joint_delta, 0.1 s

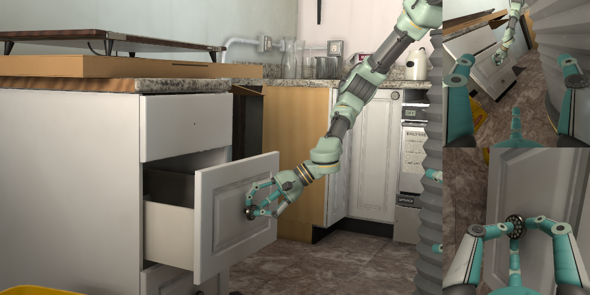R joints 3 48 -50 80 135 55 -39, 422 -487 119, 68 -42 -60, 3 -81 59, 28, tips 0 -13 142, 22 11 143, -26 10 146. L joints 34 35 -79 60 -48 86 120, 343 81 243, -25 -97 -7, -96 24 12, 142, tips 0 82 147, 71 -41 147, -71 -41 147. Torso joints 333. Camera 1203 719 480, -48 -87 -13, -87 48 2

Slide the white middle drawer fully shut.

R586492481367604418442485t500500500i487494497m518494493 L500500500500500500501500
